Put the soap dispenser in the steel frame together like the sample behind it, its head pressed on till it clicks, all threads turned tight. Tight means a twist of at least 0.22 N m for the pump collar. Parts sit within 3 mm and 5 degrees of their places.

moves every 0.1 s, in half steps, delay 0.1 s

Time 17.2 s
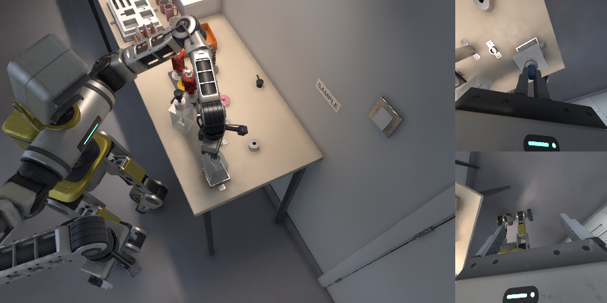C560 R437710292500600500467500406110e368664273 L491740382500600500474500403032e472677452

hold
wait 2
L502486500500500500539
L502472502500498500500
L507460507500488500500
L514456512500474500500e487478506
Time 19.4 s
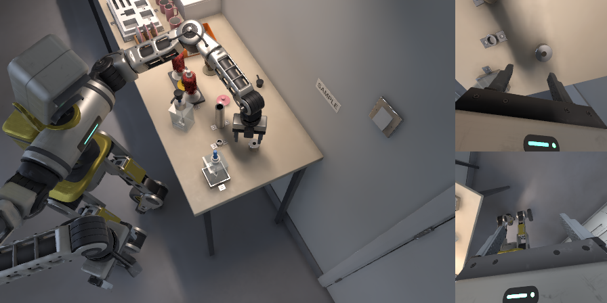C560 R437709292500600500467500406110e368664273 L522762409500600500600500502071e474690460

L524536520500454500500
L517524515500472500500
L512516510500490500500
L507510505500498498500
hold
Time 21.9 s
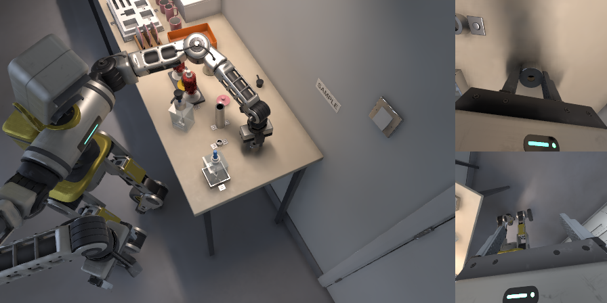C560 R437710292500600500467500406110e368664273 L527779414500600500595500531042e476698458

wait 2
L500488500
L500474500500498500500
L498460498500488500500
L495448497500474502500
L493434493500456502500e491476510
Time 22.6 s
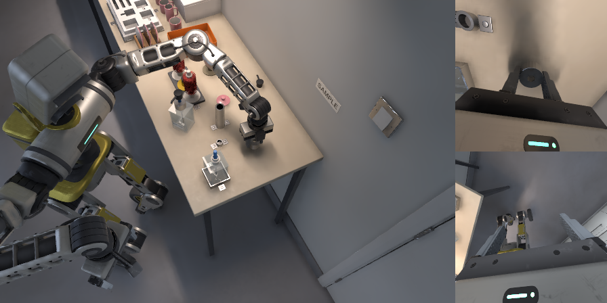C560 R437710292500600500467500406110e368664273 L527771413500600500591500540042e476694459

L488426490500440500500
L481426485500434500500
L476426480500432500500
L471430474500430502500
L469434471500430502500
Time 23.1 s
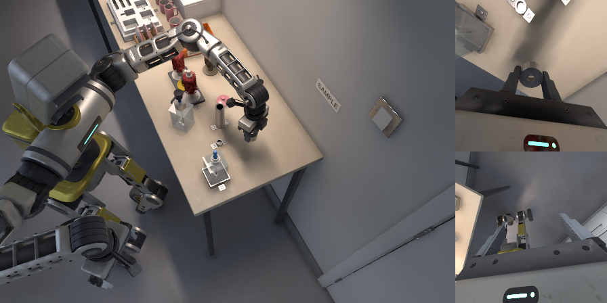C560 R437710292500600500466500406110e368664273 L521750409500600500551500586042e472684461

L464440467500430500500
L460444464500430500500
L455448461500430502500e485456484
L452454457500430502500e483454481
L450460454500430500500
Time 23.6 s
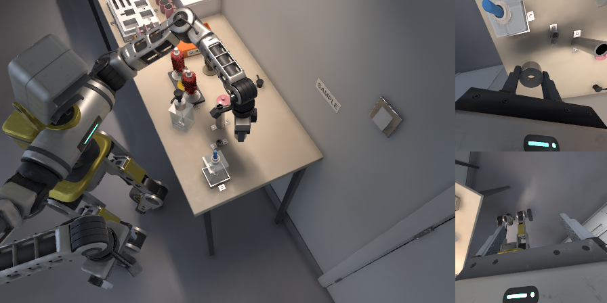C560 R437709292500600500467500406110e368664273 L509735398500600500487500599042e469672457

L447464452500430500500
L445468452498430500500
L445474452498432500500
L452484457500442502500
L461496464500454502500
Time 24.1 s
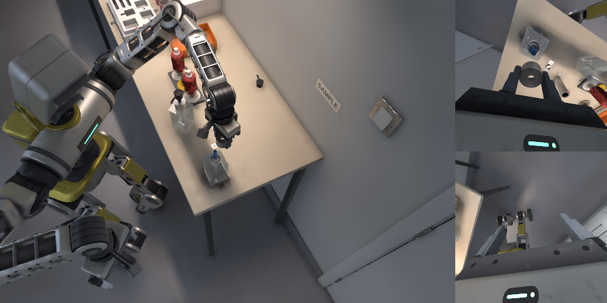C560 R437709292500600500466500406110e368664273 L495728386500600500431500572042e464663450

L476506478498472500500
L488512490498488500500
L495510497500496500500
L498506498
hold
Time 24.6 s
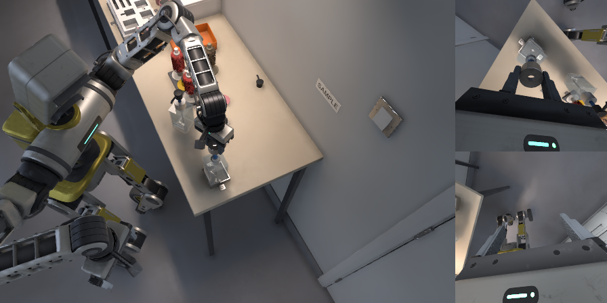C560 R437710292500600500467500406110e368664273 L491729382500600500421500562042e464662448

hold
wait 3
L502518502
L502538502
L502544500
L500538500e515524504
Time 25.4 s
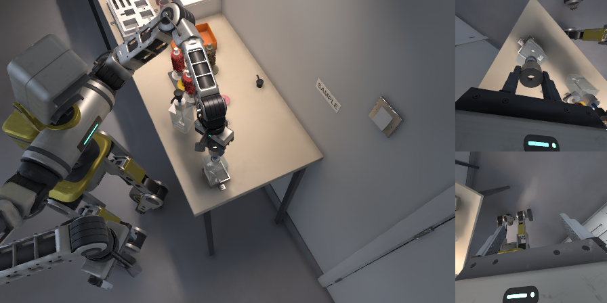C560 R437710292500600500467500406110e368664273 L491735383500600500422500562042e465664448

L500530500
L500524502
L500520500
L500520500
L500522500
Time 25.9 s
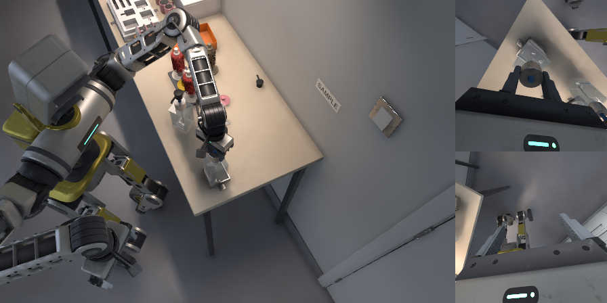C560 R437709292500600500467500406110e368664273 L491743383500600500422500562042e468668448

L500520500
L500510500
hold
hold
L498502500500508500500
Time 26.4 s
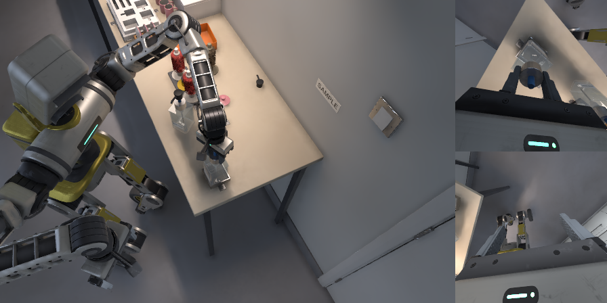C560 R437709292500600500467500406110e368664273 L491745383500600500422500562042e468669448

L498502500500516500500
L498502500500518500500
L500500500500518500500
L502500502500518500500
L502498502500518500500
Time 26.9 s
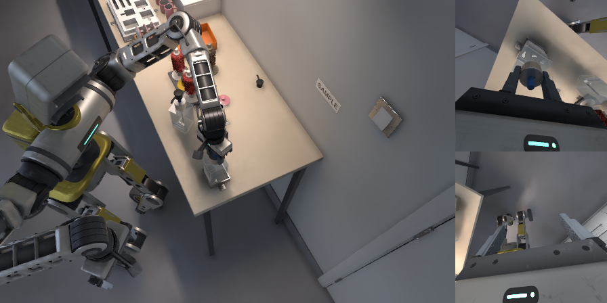C560 R437710292500600500467500406110e368664273 L491746383500600500433500574042e469670448

L502498500500518500500
L502500498500518500500
L502500498500518500500
L500500498500518500500
L498500498500518500500
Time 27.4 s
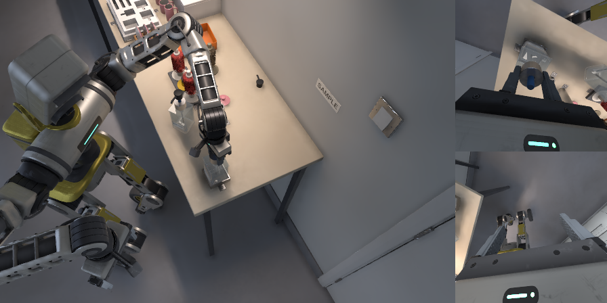C560 R437710292500600500467500406110e368664273 L492746382500600500447500585042e470671448

L498500498500516500500
L498500500500510500500
L500500502
hold
hold
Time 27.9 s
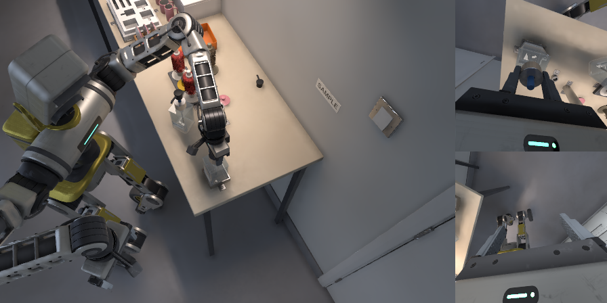C560 R437710292500600500467500406110e368664273 L491746383500600500454500589042e470672449

hold
L500502500
L500504500500504500500
L500504500500530500500
L500502500500562500500
L500502500500582500500
L500502500498594500500e508516509
